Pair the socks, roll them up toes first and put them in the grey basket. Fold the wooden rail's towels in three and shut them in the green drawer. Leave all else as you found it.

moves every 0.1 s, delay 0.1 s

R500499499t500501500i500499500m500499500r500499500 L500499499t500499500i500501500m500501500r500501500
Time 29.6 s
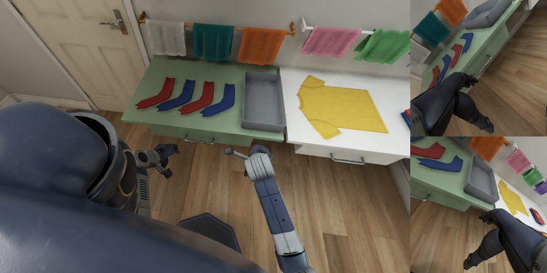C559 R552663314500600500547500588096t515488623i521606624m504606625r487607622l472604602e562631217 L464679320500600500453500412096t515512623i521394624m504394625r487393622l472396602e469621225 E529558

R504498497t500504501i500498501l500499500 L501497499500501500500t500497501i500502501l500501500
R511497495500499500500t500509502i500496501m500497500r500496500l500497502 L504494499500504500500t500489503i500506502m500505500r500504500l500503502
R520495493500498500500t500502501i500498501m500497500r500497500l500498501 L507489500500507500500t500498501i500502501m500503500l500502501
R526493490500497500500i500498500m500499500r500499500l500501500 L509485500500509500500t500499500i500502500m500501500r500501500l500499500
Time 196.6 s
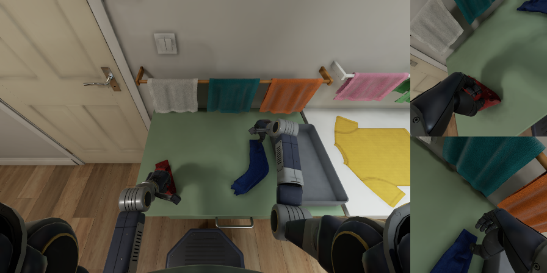C556 R569670363500600500494500600037t515521624i521573625m504573625r487573622l472576609e563629261 L463673300499600492489492401002t517459622i521441625m504443625r487447622l473445609e460621199 E500555

L499500507485494500500
L499500507484494500500i499513496l500501500
L499501507484495500500
L499501508485495500500r500501500
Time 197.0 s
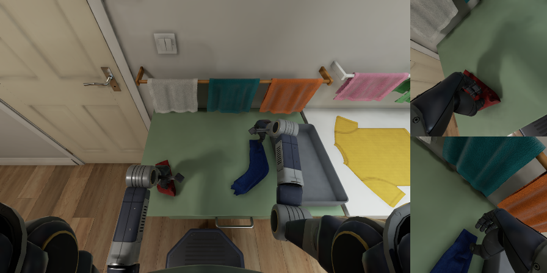C556 R569670363500600500494500600037t515521624i521573625m504573625r487573622l472576609e563629261 L463673303501594466499466406002t517460623i521441625m504443625r487447622l473445609e455630219 E500555

L498501508485495500500t501482492i499513495m501506497
L498501508485495500500
L498502508485494500500
L498503508485494499500m500506498
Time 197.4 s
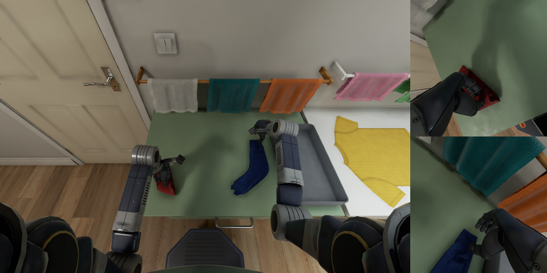C556 R569670363500600500494500600037t515521624i521573625m504573625r487573622l472576609e563629261 L462673305504586448506448415002t516460623i521442625m504443625r487448622l473446609e451632232 E500555

L498505508486495498500
L497507508486495498500
L497509508486494498500t501481492
L497509507487494498500l500501500
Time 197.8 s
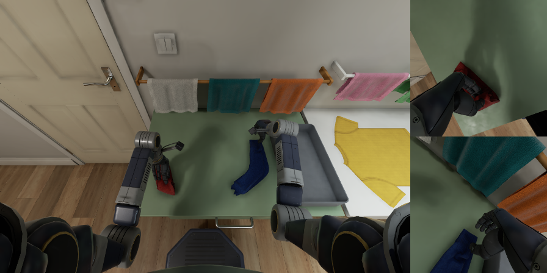C556 R569670363500600500494500600037t515521624i521573625m504573625r487573622l472576609e563629261 L462676309512570429511428431002t516460623i521442625m504444625r487448622l473446609e447631251 E500555

L497508505490496499500
L497507503493497499500r500501500
L498504502497498499500
hold
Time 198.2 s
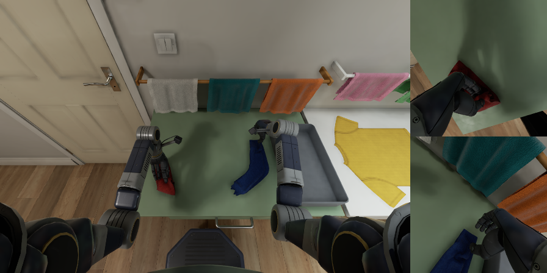C556 R569670363500600500494500600037t515521624i521573625m504573625r487573622l472576609e563629261 L461679311517560422513420441002t516460623i521442625m504444625r487448622l472447609e446629258 E500555

L500500499
L500500498500500500500
hold
hold
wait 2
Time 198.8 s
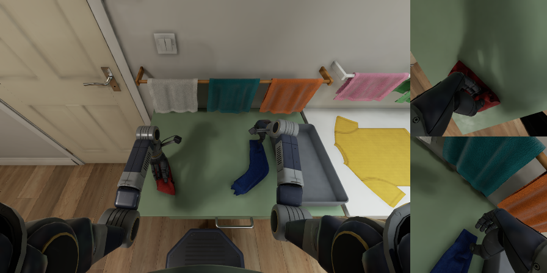C556 R569670363500600500494500600037t515521624i521573625m504573625r487573622l472576609e563629261 L461679310518561422513420441002t516460623i521442625m504444625r487448622l472447609e446629258 E500555

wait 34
L500499500503500500500
L501499500506501501500t501482493i500512496
L501499500508502502500t501487495i500509497m500504498r500498500l500498500
L500499500510502502500t500498499i500503499m500499499r500494500l500494500
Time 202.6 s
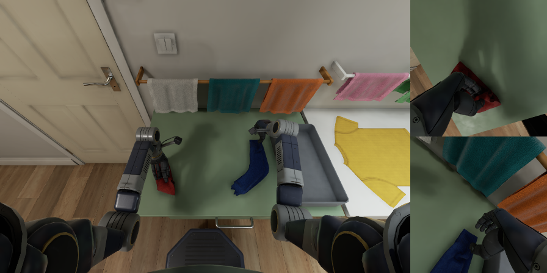C556 R569670363500600500494500600037t515521624i521573625m504573625r487573622l472576609e563629261 L461679311516565426513424436002t516460623i521442625m504444625r487448622l472447609e446630256 E500555

L500499500512502502500t499505501i499498500m500497500r501492500l500493500
L500499500513503503500t499507501i499497500m500495500r501492500l499492500
L501499500513503503500t499508501i500495500m500495500r500494500l500494500
L501499500513502502500t499506500m500496500r500496500l500495500
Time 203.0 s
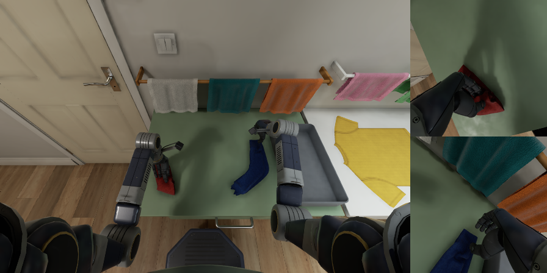C556 R569670363500600500494500600037t515521624i521573625m504573625r487573622l472576609e563629261 L461679312511578439513438423011t515466624i521440625m504440625r488440622l472438609e447631248 E500555

L500499500513501502500i500497500m500497500r500497500l501496500
L500499500514501502500t500503500i500497500m500497500r500496500l500496500
L500499500515500502500
L499498500514500502500t500503500i500497500m500497500r500496500l500497500
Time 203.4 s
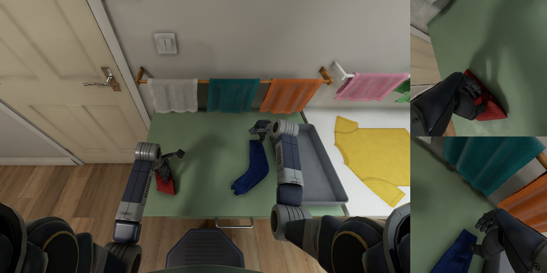C556 R569670363500600500494500600037t515521624i521573625m504573625r487573622l472576609e563629261 L461679313506591459514458410021t515472624i521435625m504435625r488434622l472432609e451632234 E500555

L499498499514500502500
L500499499515500502500t500503500i500497500m500497500r500497500l500497500
L500500499515500502500
L500500499514500502500t500503500i500497500m500497500r500497500l500497500
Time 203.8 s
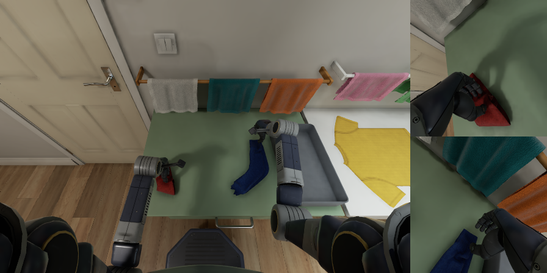C556 R569670363500600500494500600037t515521624i521573625m504573625r487573622l472576609e563629261 L460679314503598480515480403028t515475624i521432625m504432625r488431622l472429609e455631222 E500555

L500500498514500502500
L500500498515500502500t500502500i500498500m500498500l500498500
L500500497515500502500
L500501496515500502500t500502500i500498500m500498500r500499500l500498500
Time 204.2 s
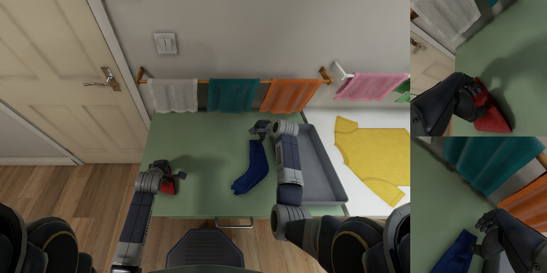C556 R569670363500600500494500600037t515521624i521573625m504573625r487573622l472576609e563629261 L460679315500600502515502401032t514477624i521430625m504429625r488429622l472427609e458627210 E500555

L500501497515500502500
L500501497514500502500t501502500i500498500m500498500r500498500l500498500
L500501497511499502500t501502500
L500500498507500501500t501503500i500498500m500498500r500497500l500498500
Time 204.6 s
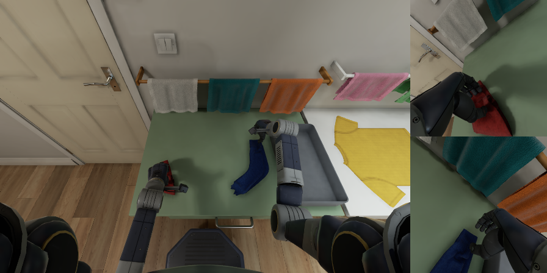C556 R569670363500600500494500600037t515521624i521573625m504573625r487573622l472576609e563629261 L460680315497598520515520403036t515478624i521428625m504427625r488427622l472425609e460623203 E500555

L500495498501500500500t500503500
L500490497496500499500t500504500i500498500m500498500r500498500l500497500
L501486496494500499500
L501485496494500499500i500498500m500498500r500499500
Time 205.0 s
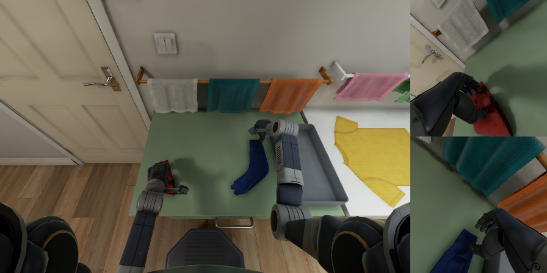C556 R569670363500600500494500600037t515521624i521573625m504573625r487573622l472576609e563629261 L460677314497598520515520403041t515482624i521426625m504425625r488425622l472423609e461622200 E500555

L501486496496500499500
L500489497497500500500
L500494497498500500500
L500498499
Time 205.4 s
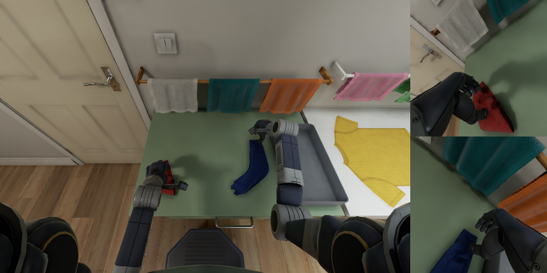C556 R569670363500600500494500600037t515521624i521573625m504573625r487573622l472576609e563629261 L461671312498599514515514402044t515483624i521424625m504424625r487424622l472422609e460623201 E500555

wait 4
L499500499
L498500500
hold
hold
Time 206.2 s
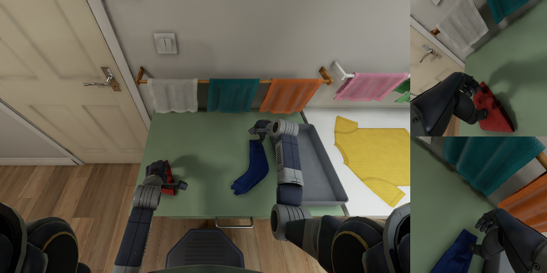C556 R569670363500600500494500600037t515521624i521573625m504573625r487573622l472576609e563629261 L461672312498599513515514402044t515483624i521424625m504424625r487424622l472422609e460623202 E500555

hold
L500500493501501500500i500499500m500499500r500498500l500498500
L500500488503502500500t500503500i500497500m500497500r500496500l500497500
L499500483505503500500
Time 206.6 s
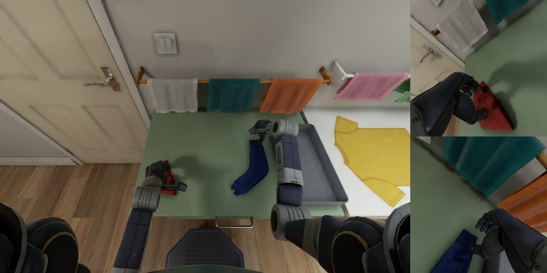C556 R569670363500600500494500600037t515521624i521573625m504573625r487573622l472576609e563629261 L461672311498599515514515402045t515483624i521423625m504423625r487423622l472421609e460622200 E500555

L499501480506504501500t500504500i500496500m500496500r500496500l500496500
L498502480506504501500
L499503482506504500500t500503500i500496500m500497500r500497500l500496500
L499505487507504500500t500503500i500497500m500497500r500497500
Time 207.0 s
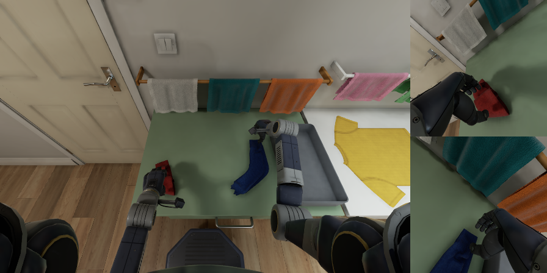C556 R569670363500600500494500600037t515521624i521573625m504573625r487573622l472576609e563629261 L460672304498597523508523403053t515487624i521419625m504419625r487419622l472416609e459615191 E500555

L499506492508504501500t500504500i500497500m500497500r500497500l501497500
L499508495511502501500i500497500m500497500r500497500
L499512496514500501500t500503500i500497500m500497500r500497500l500497500
L500514497516500500500t500503500i500497500m500497500r500497500l500498500
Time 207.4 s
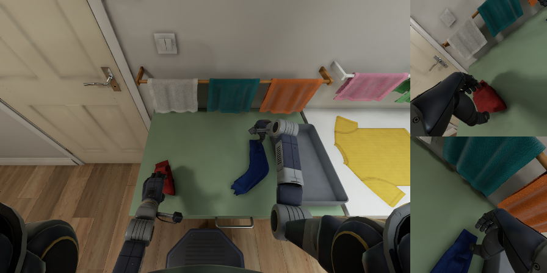C556 R569670363500600500494500600037t515521624i521573625m504573625r487573622l472576609e563629261 L460676301498593537504538407060t515491624i521415625m504415625r487415622l473412609e459611185 E500555

L501513497515500500500t500501500i500499500m500499500r500499500l500499500
L500508498512500500500
L500504499508500500500t500497500i500503500m500503500r500503500l500503500
L499503500505500500500t501493500m500501500
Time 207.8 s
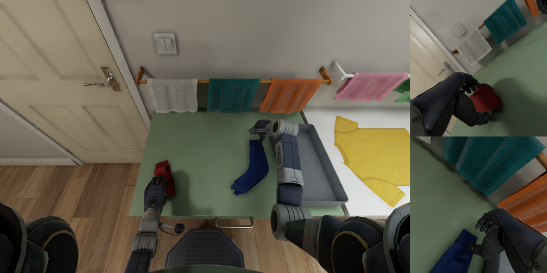C556 R569670363500600500494500600037t515521624i521573625m504573625r487573622l472576609e563629261 L460680301498583555504555417064t515492624i521414625m504414625r487413622l472411609e466610186 E500555

L499502501503500500500t500496500i500503500m500503500l500501500
L499501501502500500500t500496500m500501500r500503500l500503500
L500501502502500500500t500491500i500506500m500504500r500506500l500506500
L500501502502500500500t500497500i500505500m500505500l500504500
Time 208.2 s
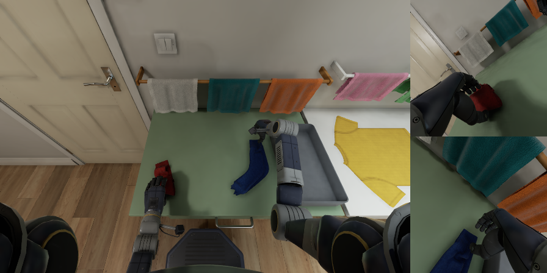C556 R569670363500600500494500600037t515521624i521573625m504573625r487573622l472576609e563629261 L460681302498581559504559420053t515485624i521418625m504417625r487418622l473417610e467612188 E500555

L500501502502500500500t500497500i500505500r500505500l500503500
L500501502503500500500i500504500m500505500l500503500
L500501502503500500500t500496500m500501500r500504500l500505500
L499501501502500500500t501486498i500507499m500503499r500504500l500505500
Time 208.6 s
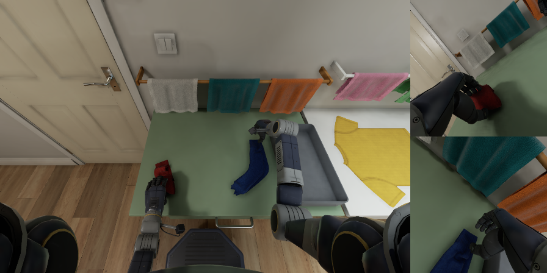C556 R569670363500600500494500600037t515521624i521573625m504573625r487573622l472576609e563629261 L460682303498578562504562422043t515482624i521424625m504423625r487424622l472422610e467613189 E500555

L499500502502500500500t502477495i500511498m501505499r500504500l500504500
L499501501503500500500t501479495i499512498m501507499r500504500l500504500
L500501500t501485496i499509498m500507499r500505500l500505500
L500501500502500500500t500492498i500507499m500507500r500506500l500506500
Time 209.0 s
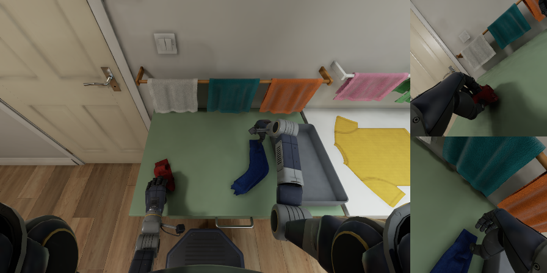C556 R569670363500600500494500600037t515521624i521573625m504573625r487573622l472576609e563629261 L460682304497576565503565424012t517459620i520436623m504429624r487429622l472427610e468614191 E500555

L500501500t500494499i500506499m500506500r500506500l500506500
L500501499501500500500t500494499i500507499m500505500r500505500l500505500
L499501500502500500500t500493498i500508498m500504499r500505499l500504500
L499501500502500500500t501492497i500509498m500504499r500504499l500504500
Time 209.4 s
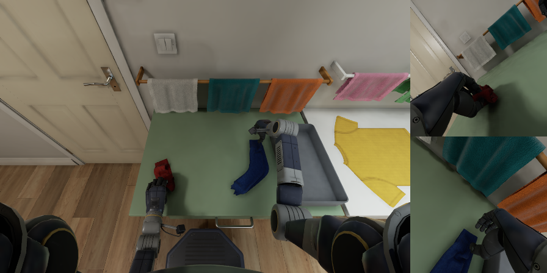C556 R569670363500600500494500600037t515521624i521573625m504573625r487573622l472576609e563629261 L460682304497574567503567426006t517458620i521438624m504435624r487436622l472434610e468614191 E500555

L499501499502500500500t501491497m500504499r500504500
L500501499l500503500
L500501500501500500500t500490496i499510497m500504499r500502500
L500501500502500500500r500502500l500502500
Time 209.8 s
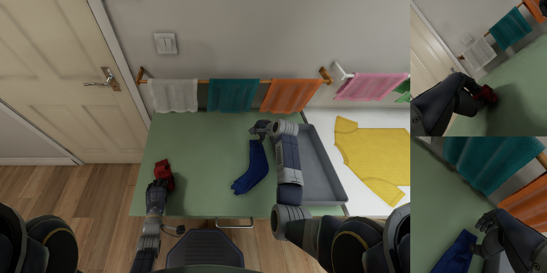C556 R569670363500600500494500600037t515521624i521573625m504573625r487573622l472576609e563629261 L460683305497573568503568427005t517457621i521438625m504437624r487440622l472438610e468615192 E500555

L500501499t500490496m500504499
L500501499501500501500i500511497
L499501499501500501500t500489496m500504499r500501500l501501500
L499501499501500500500
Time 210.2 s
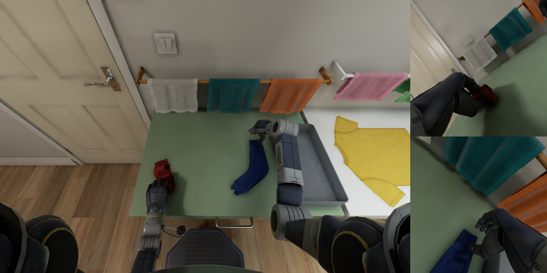C556 R569670363500600500494500600037t515521624i521573625m504573625r487573622l472576609e563629261 L460683305497571570503570429004t517457621i521438625m504438624r487441622l472439610e468616193 E500555

Li500512497m500505499r500501500l500501500
Lt501488495i500512496r500501500l500501500
L500500499501500500500r500502500l500502500
Lt500487495i499512496m501505498
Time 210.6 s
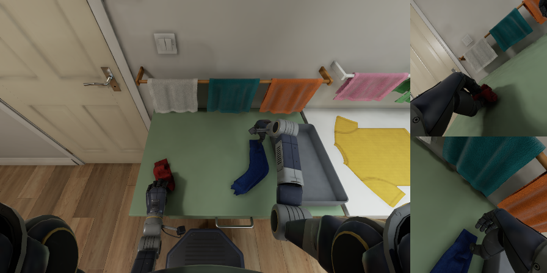C556 R569670363500600500494500600037t515521624i521573625m504573625r487573622l472576609e563629261 L460683304497571571503571429004t517458621i522439625m504439625r487442622l472441610e468616193 E500555

hold
L500499500
Li499513495m500505498r500501500
Lt500486494l500501500
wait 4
L499498500497500500500
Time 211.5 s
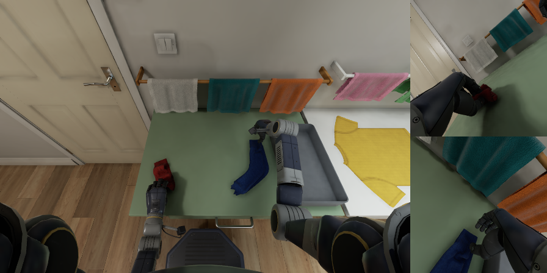C556 R569670363500600500494500600037t515521624i521573625m504573625r487573622l472576609e563629261 L460683305497571571503571429003t517457622i521439625m504439625r487444622l473443610e468616193 E500555

L499495501493499499500
L500493501489498499500
L500492502487498499500
L499491503486498499500
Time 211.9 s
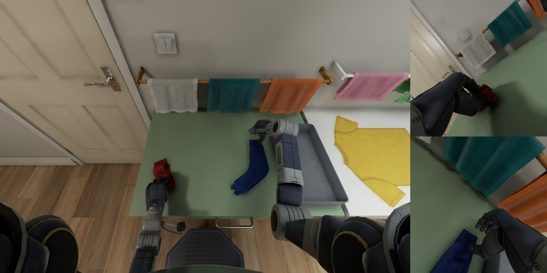C556 R569670363500600500494500600037t515521624i521573625m504573625r487573622l472576609e563629261 L460681305496579561505561421003t517457622i521439625m504439625r487444622l473443610e468614191 E500555

L499490503484498499500
L499490504483498499500
L499491504484498499500
L499492505484497498500
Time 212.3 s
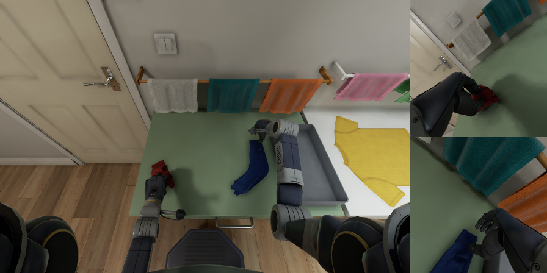C556 R569670363500600500494500600037t515521624i521573625m504573625r487573622l472576609e563629261 L459677306496593538509538408003t517458622i521439625m504440624r487444622l473443610e466614190 E500555

L499492505484497498500
L498492505484497498500
L498492506483497498500
L498493506483497498500
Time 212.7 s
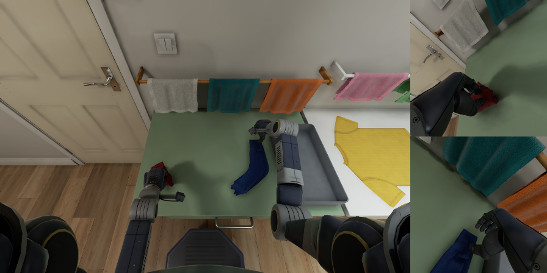C556 R569670363500600500494500600037t515521624i521573625m504573625r487573622l472576609e563629261 L459675308498599517514517402003t517458622i521439625m504440624r487444622l473443610e464618195 E500555

L498495506484497497500
L498497507484498497500
L498499507483498497500
L498500507483497497500
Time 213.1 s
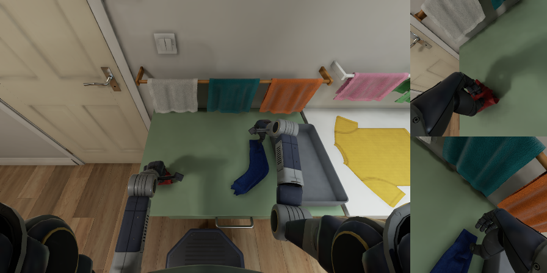C556 R569670363500600500494500600037t515521624i521573625m504573625r487573622l472576609e563629261 L458673311502600492518492402003t517458622i521440625m504440624r487444622l473443610e461626209 E500555

L497500508483498497500
L497500508484498497500
L497500508484498497500
L497501509484497496500
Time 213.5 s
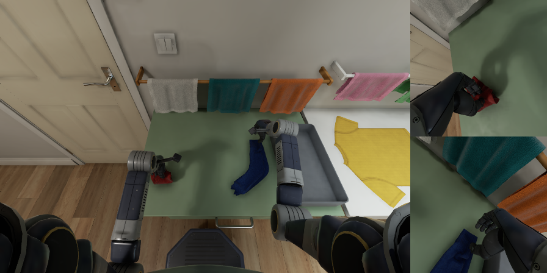C556 R569670363500600500494500600037t515521624i521573625m504573625r487573622l472576609e563629261 L458673314508593465521464409003t517458622i521440625m504440624r487444622l473443610e452632232 E500555

L497501509484497496500
L497501509484498496500
L497503509484498496500
L497505509484497496500
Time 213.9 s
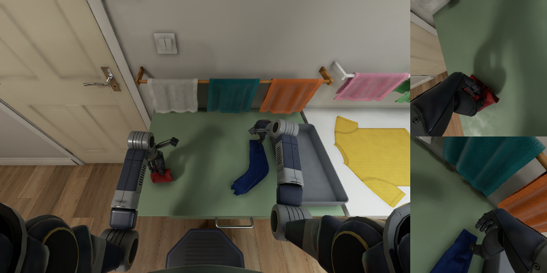C556 R569670363500600500494500600037t515521624i521573625m504573625r487573622l472576609e563629261 L457673317515583446521444420003t517458622i521440625m504440624r487444622l473443610e447632245 E500555

L497507509485497496500
L497509508486498496500
L497509507487498496500
L498508505490498497500
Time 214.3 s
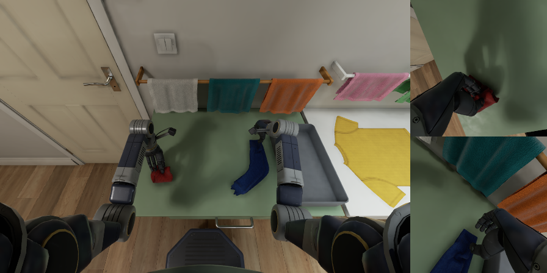C556 R569670363500600500494500600037t515521624i521573625m504573625r487573622l472576609e563629261 L456676320522567429520426436003t516458622i521440625m504440624r487444622l473443610e442628261 E500555

L499507503494498498500
L500504501497499499500m500504499
hold
hold
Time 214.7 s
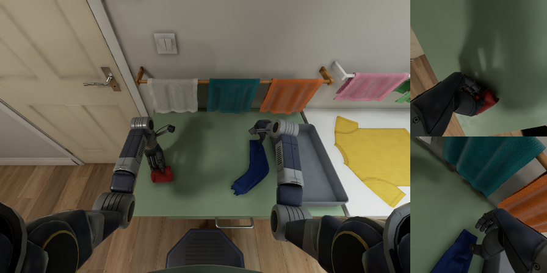C556 R569670363500600500494500600037t515521624i521573625m504573625r487573622l472576609e563629261 L455678322525560424519420443003t516458622i521440625m504441624r487444622l473443610e441625268 E500555

Lr500501500
Li500512496
hold
hold
hold
Lm500504498
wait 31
L498500499
L496500499
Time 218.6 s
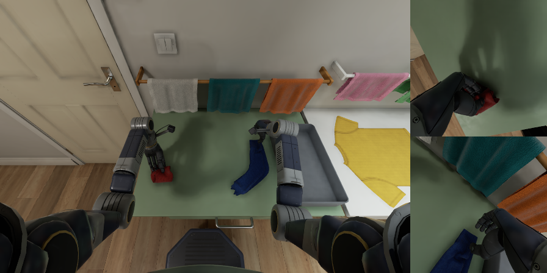C556 R569670363500600500494500600037t515521624i521573625m504573625r487573622l472576609e563629261 L455678321525560424519420443003t516458622i522441625m504441624r487445622l473443610e441625268 E500555

L496499500
L496499500499499500500
L496499500
L497499500
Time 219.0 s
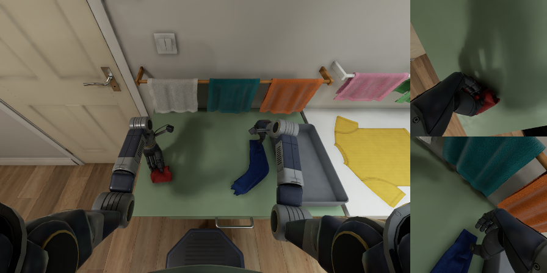C556 R569670363500600500494500600037t515521624i521573625m504573625r487573622l472576609e563629261 L454678322526559424519419444003t516458622i522441625m504441624r487445622l473443610e441625268 E500555

L498499499
L499500499
hold
hold
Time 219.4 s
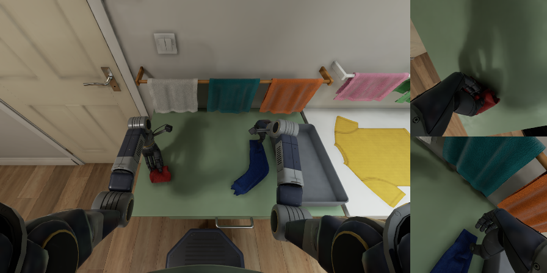C556 R569670363500600500494500600037t515521624i521573625m504573625r487573622l472576609e563629261 L453679322526559424519419444003t516458622i522441625m504441624r487445622l473443610e441625268 E500555

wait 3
L501499498
hold
L500499499
hold
hold
L500499499502500500500
